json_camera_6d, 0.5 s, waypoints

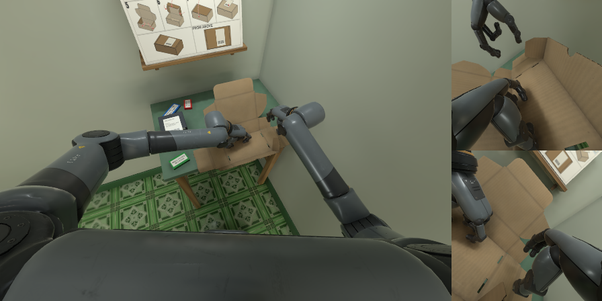R 222 -114 714, 8 39 92, -36 -84 39, 59, tips 17 7 123, 27 83 124, 6 83 124, -13 40 67. L 58 -32 777, 0 53 85, -87 42 -27, 28, tips 17 -16 108, 27 -77 109, 6 -44 75, -13 -40 67. Base. Head 2 58. Camera 1445, 0 -53 -85
{"right": {"position": [0.222, -0.114, 0.714], "rotation": [-0.928, 0.365, -0.072, -0.363, -0.844, 0.394], "gripper": 0.059, "thumb": [0.017, 0.007, 0.123], "index": [0.027, 0.083, 0.124], "middle": [0.006, 0.083, 0.124], "ring": [-0.013, 0.040, 0.067]}, "left": {"position": [0.058, -0.032, 0.777], "rotation": [0.498, 0.735, -0.461, -0.867, 0.420, -0.268], "gripper": 0.028, "thumb": [0.017, -0.016, 0.108], "index": [0.027, -0.077, 0.109], "middle": [0.006, -0.044, 0.075], "ring": [-0.013, -0.040, 0.067]}, "base": [0.000, 0.000, 0.000], "head": [0.032, 1.016]}

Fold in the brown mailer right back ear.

{"right": {"position": [0.259, -0.155, 0.790], "rotation": [-0.930, 0.359, -0.075, -0.364, -0.875, 0.321], "gripper": 0.057, "thumb": [0.016, 0.010, 0.123], "index": [0.026, 0.083, 0.124], "middle": [0.006, 0.083, 0.124], "ring": [-0.013, 0.040, 0.067]}, "left": {"position": [0.058, -0.026, 0.787], "rotation": [0.500, 0.735, -0.458, -0.866, 0.407, -0.291], "gripper": 0.035, "thumb": [0.017, -0.016, 0.108], "index": [0.028, -0.091, 0.114], "middle": [0.006, -0.044, 0.075], "ring": [-0.013, -0.040, 0.066]}, "base": [0.000, 0.000, 0.000], "head": [0.030, 1.015]}
